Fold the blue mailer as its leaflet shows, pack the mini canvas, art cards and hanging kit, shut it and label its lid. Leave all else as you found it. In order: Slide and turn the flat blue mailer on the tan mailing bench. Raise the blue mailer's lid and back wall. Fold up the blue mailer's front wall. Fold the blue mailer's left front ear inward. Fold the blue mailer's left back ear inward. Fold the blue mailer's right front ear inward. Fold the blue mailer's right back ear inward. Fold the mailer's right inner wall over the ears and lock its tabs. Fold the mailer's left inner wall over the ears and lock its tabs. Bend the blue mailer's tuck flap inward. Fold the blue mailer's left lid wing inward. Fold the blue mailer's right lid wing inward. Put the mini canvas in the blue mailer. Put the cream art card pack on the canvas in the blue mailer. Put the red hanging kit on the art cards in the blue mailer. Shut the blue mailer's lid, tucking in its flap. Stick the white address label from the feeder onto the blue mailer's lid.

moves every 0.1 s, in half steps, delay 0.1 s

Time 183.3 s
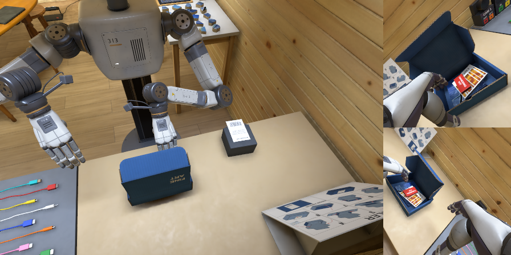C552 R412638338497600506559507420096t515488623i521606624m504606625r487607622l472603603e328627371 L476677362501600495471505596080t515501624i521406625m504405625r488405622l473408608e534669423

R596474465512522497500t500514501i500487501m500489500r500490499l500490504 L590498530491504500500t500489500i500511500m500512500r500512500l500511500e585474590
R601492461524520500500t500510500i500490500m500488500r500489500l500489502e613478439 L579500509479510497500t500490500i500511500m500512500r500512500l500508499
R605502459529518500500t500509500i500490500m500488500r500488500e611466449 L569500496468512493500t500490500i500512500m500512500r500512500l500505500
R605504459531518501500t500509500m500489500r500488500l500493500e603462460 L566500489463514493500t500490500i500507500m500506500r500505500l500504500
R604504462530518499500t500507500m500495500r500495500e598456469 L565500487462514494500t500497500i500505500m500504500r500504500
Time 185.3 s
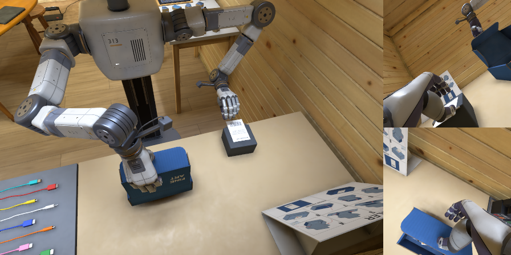C552 R475642321508588547526544414051t515514624i521580625m504580625r487581622l472582609e393618350 L541679406514559420491581558032t515477624i521430625m504429625r488429622l472427609e573605484

L539546530486492498500
L528538484
L517522465
L506508475
hold
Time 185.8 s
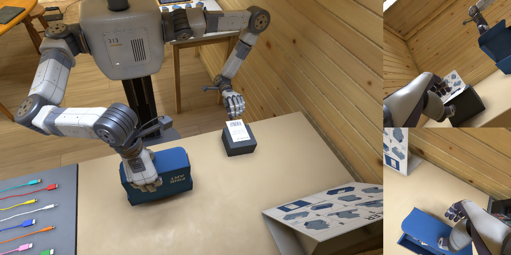C552 R475642321508588547526544414051t515514624i521580625m504580625r487581622l472582609e393618350 L549687411518550415490587549032t515477624i521430625m504429625r488429622l472427609e571615490

hold
hold
R497516508497500499500t500502500r500499500
R495530513496500500500t500501500i500499500m500499500
R492540520
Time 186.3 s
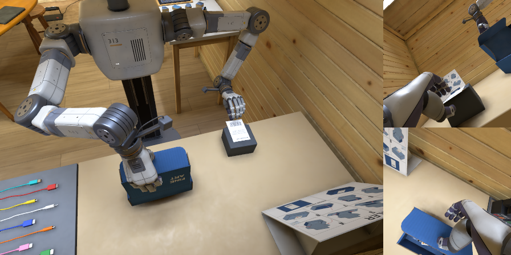C552 R475642322508588547526544414051t515514624i521580625m504580625r487580622l472582609e392618350 L549687410518550415489587549032t515477624i521430625m504429625r488429622l472427609e571616491

R492538521502500499500i501500500r500498500l500498500
R493540523t500508500i500497500m500498500
R493538523t501519497i500492499m500496499 L502500499
R492538524498500501500t502529493i499486498m500493498
R492536526493502499500t502523494m500493498r500495500l500494500
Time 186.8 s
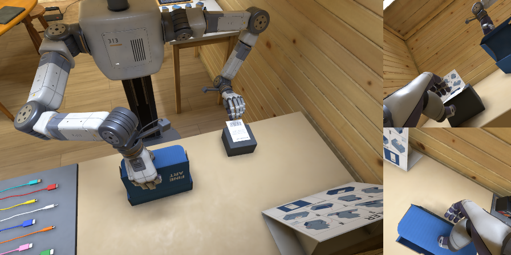C552 R473652327508588547526543414042t515519624i521576625m504577625r487578622l472580609e387626351 L549687410518550415489587549032t515477624i521430625m504429625r488429622l472427609e571616491

R491534533482500495500t499490502i500504501m500501501r500498500l500498500
R488530539472500493500t499486503i501508502m500503502r500499500e452524505
R487530542467500491500t499486502i501509502e450522506
R487524542464500490500t500493500i500502500
R487526542464500489500i500499500
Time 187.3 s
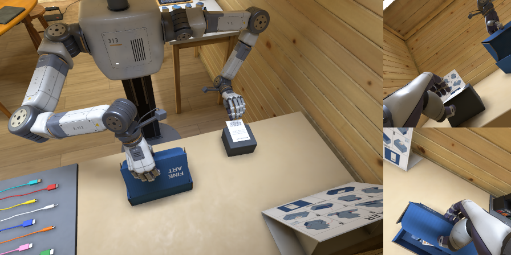C552 R471658335512594531527527408046t515515625i521576626m504576625r487576622l472578609e378631352 L549687410518550415489587549032t515477624i521430625m504429625r488429622l472427609e571616491

R489526541464500489500t500502500m500499500r500496500l500496500
R489532541464500489500t500512499i500496499m500497499r500499500l500494500
R489534538464500489500t500513499r500499500
R489540536464500489500r500498499
R490542534464500490500t500509499m500496499
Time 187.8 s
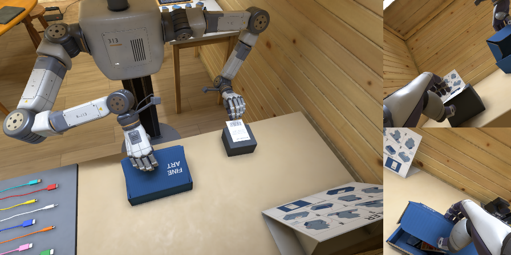C552 R468665344522598500528494404046t515514624i521574625m504576625r487576622l472573609e370638355 L549687410518550415489587549032t515477624i521430625m504429625r488429622l472427609e571616491

R490548531464500490500i500498500e484538519
R492552526464500490500m500496500r500499500e485540520
R493556523464500489500e487544524
R495552518469502490500t500507499m500498500e493542523
R499536512486504502500t500502500i500501500m500499500
